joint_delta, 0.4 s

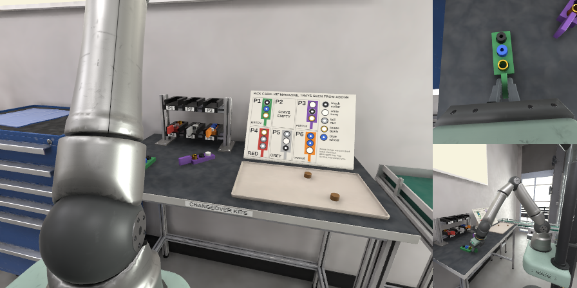R joints -13 29 29 123 -81 30 -73, 482 258 23, 48 1 -88, 2 -100 0, 11. Torso joints 482. Base. Camera -149 -199 385, 91 22 -35, 24 -97 1

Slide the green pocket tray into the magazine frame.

R508487509499527503472489 B500500500
